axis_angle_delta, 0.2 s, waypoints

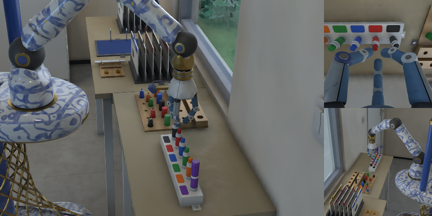R 565 -21 125, 0 0 -100, 13 99 0, 17, tips 0 -18 146, 13 7 146, -14 8 146. Base. Camera 758 -1243 867, -18 85 -49, 98 22 3

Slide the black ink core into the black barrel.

position: -0.6 2.9 3.0; rotation: -0.43 0.90 -0.01 0.2; gripper: 3.0; thumb: 0.0 -0.5 0.1; index: 0.7 0.4 0.1; middle: -0.6 0.4 0.1
base: 0.0 0.0 0.0
